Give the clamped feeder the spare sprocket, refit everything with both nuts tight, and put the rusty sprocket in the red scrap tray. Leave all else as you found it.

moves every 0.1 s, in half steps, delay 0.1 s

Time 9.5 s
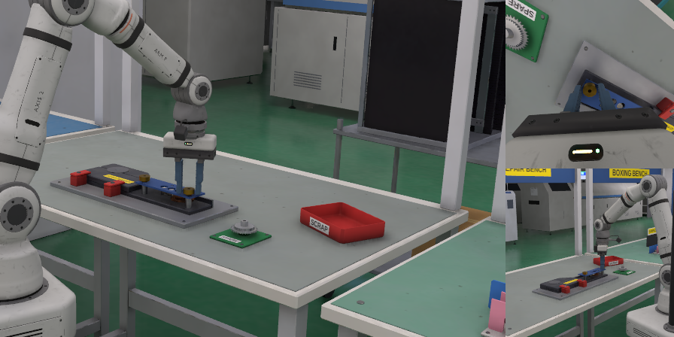C515 R472634702501600501402501518031e415526646

R500500500498618500500
R500500498498620500500
R500500500500620500500
R500498500500620500500
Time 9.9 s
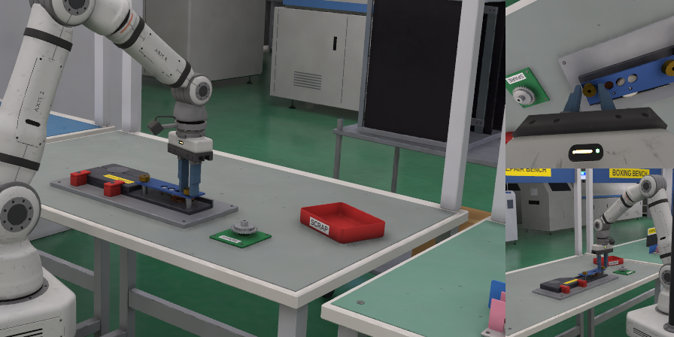C515 R472634702501600500447501585031e415526647

R500498500500618500500
R500500500500618498500
R500500498500620498500
R500500500500620500500
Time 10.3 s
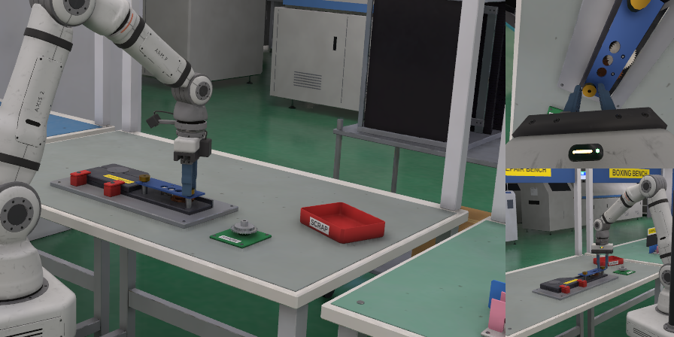C515 R472634702501600500527500596031e415526647

R500500500500620500500
R500500500498618500500
R498498500498618500500
R500498500500616498500
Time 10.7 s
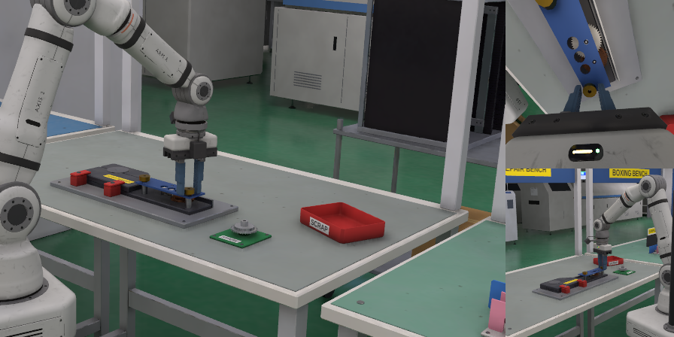C515 R472634702500600499589501545031e415526647

R500500500500602498500
R500500498500582500500
R500500500500548500500
hold
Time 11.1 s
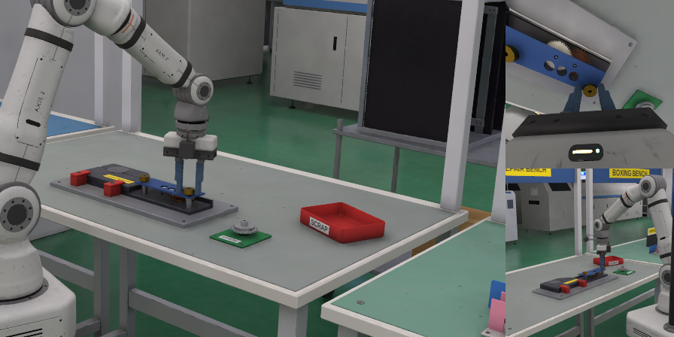C515 R472634702499600499598501481031e415526647

hold
R500500500500500500481
hold
hold
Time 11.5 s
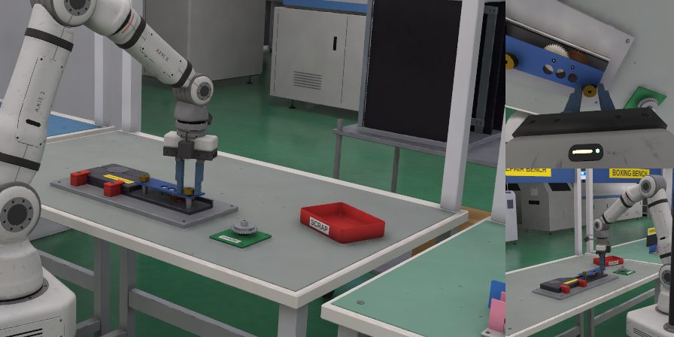C515 R472634702500600499597500478024e415526647

hold
hold
hold
R500498500500470500500
R500498500500440500500
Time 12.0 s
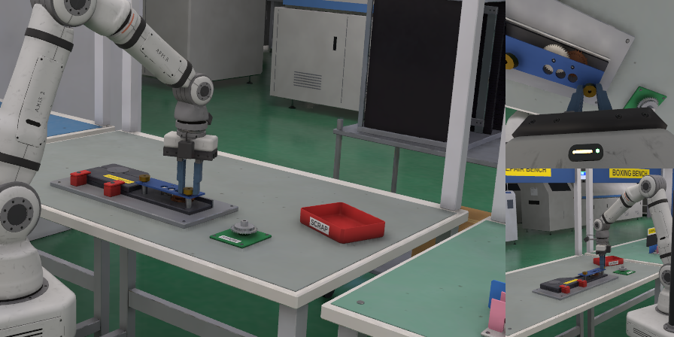C515 R472634702500600499599500484023e415526647

R500498500500410500500
R500498500500392502500
R500498500500382502500
R500498500500382502500
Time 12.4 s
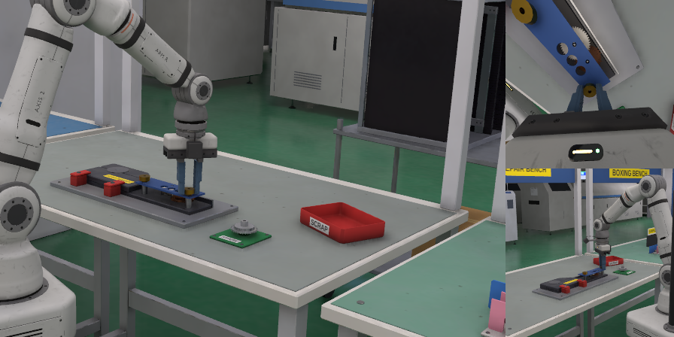C515 R472634702500600499590500543023e415526647

R500498500500382502500
R500498500500380502500
R500498500500380502500
R500498500500380502500
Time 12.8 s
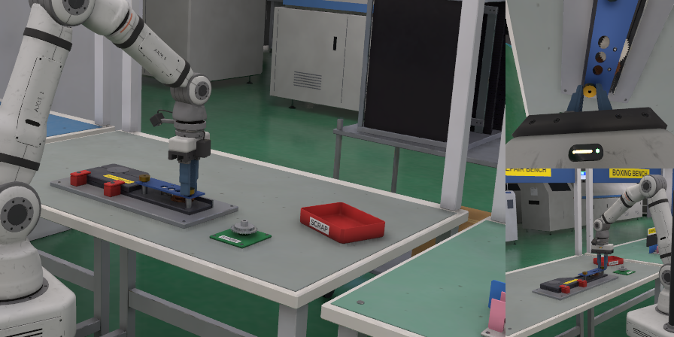C515 R472634702501600499530500595023e415526647

R500498500500380502500
R500498500500380502500
R500498500500382502500
R500498502500382502500
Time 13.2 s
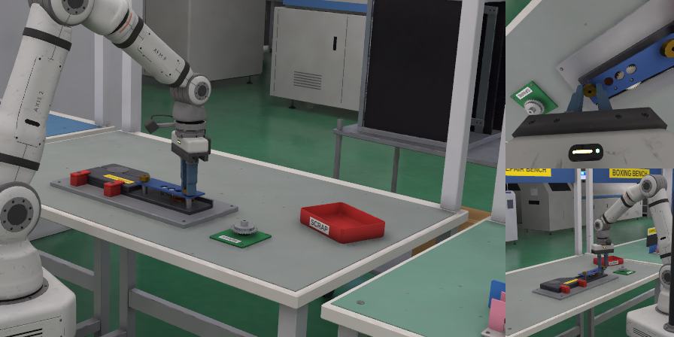C515 R472634702501600500441501581023e414526646

R500498502500380502500
R500498502500380502500
R500498502500380502500
R500498502500382502500
